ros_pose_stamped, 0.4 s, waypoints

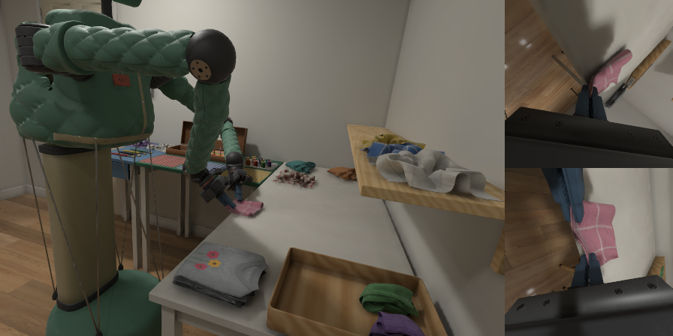R 571 63 795, 72 16 -67, 68 -5 73, 4. L 570 144 797, 41 -67 -61, 55 -35 76, 4. Base. Camera 931 -849 1213, -29 92 -25, 94 32 8
right_pose: {position: {x: 0.5713, y: 0.0634, z: 0.7955}, orientation: {x: 0.639, y: 0.654, z: 0.340, w: 0.222}}
right_gripper: {position: 0.0039}
left_pose: {position: {x: 0.5703, y: 0.1443, z: 0.7965}, orientation: {x: 0.819, y: 0.368, z: 0.057, w: 0.437}}
left_gripper: {position: 0.0037}
base: {forward: 0.0000, left: 0.0000, turn_left: 0.000}

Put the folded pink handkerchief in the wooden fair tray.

right_pose: {position: {x: 0.5784, y: 0.0612, z: 0.8107}, orientation: {x: 0.642, y: 0.656, z: 0.333, w: 0.215}}
right_gripper: {position: 0.0015}
left_pose: {position: {x: 0.5779, y: 0.1441, z: 0.8113}, orientation: {x: 0.823, y: 0.379, z: 0.052, w: 0.419}}
left_gripper: {position: 0.0000}
base: {forward: -0.0001, left: 0.0001, turn_left: 0.000}
